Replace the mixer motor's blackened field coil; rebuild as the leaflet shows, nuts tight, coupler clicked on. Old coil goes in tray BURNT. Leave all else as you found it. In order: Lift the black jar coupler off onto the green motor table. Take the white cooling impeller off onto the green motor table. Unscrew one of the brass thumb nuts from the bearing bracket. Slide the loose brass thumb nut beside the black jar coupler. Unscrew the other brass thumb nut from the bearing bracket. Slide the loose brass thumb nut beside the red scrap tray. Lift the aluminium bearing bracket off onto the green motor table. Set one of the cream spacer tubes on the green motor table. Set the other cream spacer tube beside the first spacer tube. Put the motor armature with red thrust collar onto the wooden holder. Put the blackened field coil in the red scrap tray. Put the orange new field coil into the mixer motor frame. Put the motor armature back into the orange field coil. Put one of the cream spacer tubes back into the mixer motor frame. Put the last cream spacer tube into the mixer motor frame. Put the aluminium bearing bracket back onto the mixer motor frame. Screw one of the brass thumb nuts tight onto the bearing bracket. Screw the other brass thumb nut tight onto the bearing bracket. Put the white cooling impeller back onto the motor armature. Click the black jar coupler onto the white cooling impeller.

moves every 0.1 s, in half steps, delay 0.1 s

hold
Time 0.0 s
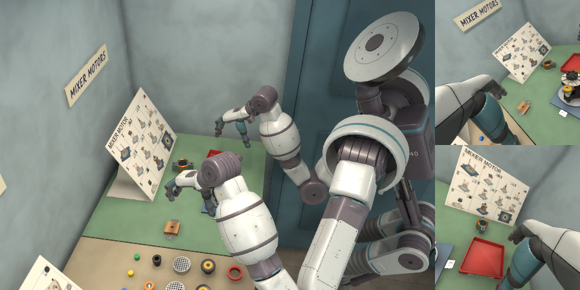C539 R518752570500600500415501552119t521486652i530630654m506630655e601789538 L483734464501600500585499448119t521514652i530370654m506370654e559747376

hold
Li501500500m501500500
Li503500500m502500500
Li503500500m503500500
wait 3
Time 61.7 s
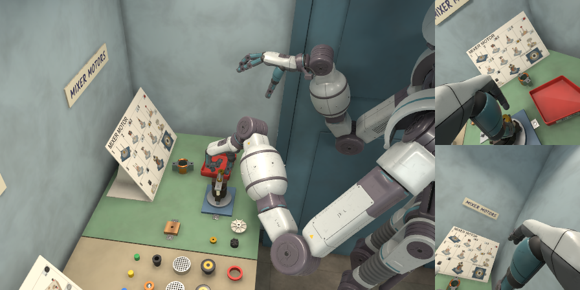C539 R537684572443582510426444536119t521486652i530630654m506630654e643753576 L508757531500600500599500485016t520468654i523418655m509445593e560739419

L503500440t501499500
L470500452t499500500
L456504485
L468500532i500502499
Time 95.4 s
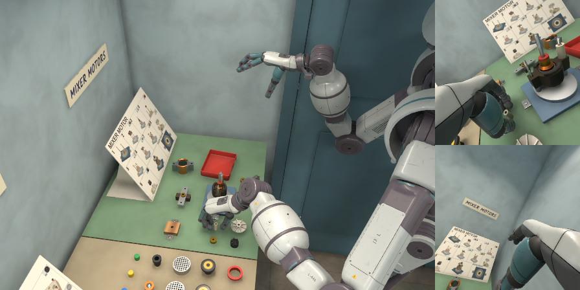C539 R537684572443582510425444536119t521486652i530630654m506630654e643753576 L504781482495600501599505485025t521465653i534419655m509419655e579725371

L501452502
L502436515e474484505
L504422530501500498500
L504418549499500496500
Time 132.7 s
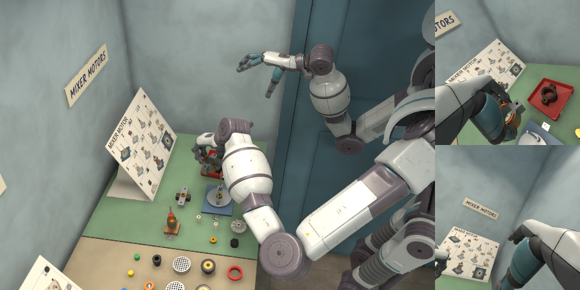C539 R537684572443582510425444535119t521486652i530630654m506630654e643753576 L499746526499600501583501444047t521478653i534412655m509410655e549718401

L543492454499464498500
L534510462498468499500
L524524474498472499500
L512528487
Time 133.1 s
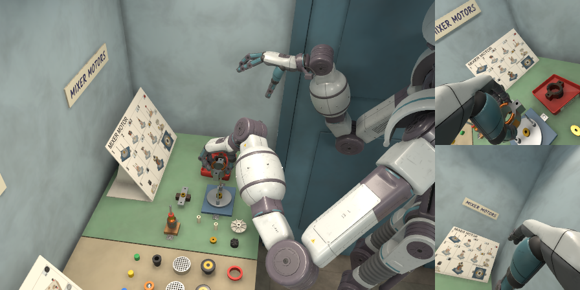C539 R537684571443582510425444536119t521486652i530630654m506630654e643753576 L506747518499600501594501465047t521478653i534412655m509410655e553720397

L505520497499494498500
L500510500
L502504501498500499500
hold
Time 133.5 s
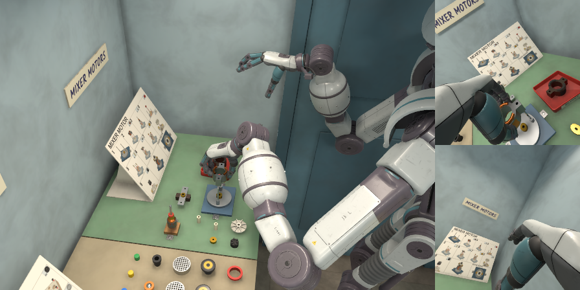C539 R537684572443582510425444536119t521486652i530630654m506630654e643753576 L506751518500600501595500468047t521478653i534412655m509410655e554722397

hold
L500496500
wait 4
L500498500
L499500502501500502500
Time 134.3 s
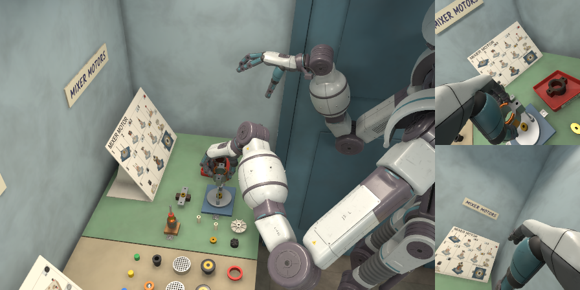C539 R537684572443582510425444536119t521486652i530630654m506630654e643753576 L506750518500600500595500468047t521478653i534412655m509410655e554722397

L499502502501498504500
L500506500
L500508500
L500508500
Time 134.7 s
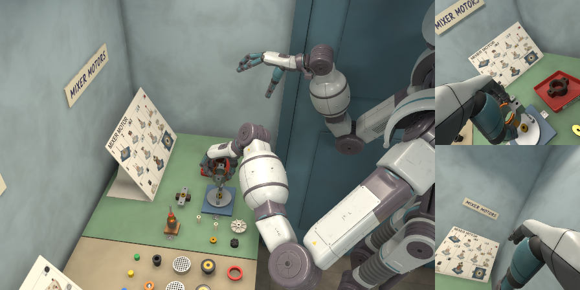C539 R537684572443582510425444536119t521486652i530630654m506630654e643753576 L506752518498600501595502469047t521478653i534412655m509410655e554722397

L502506501
hold
hold
hold
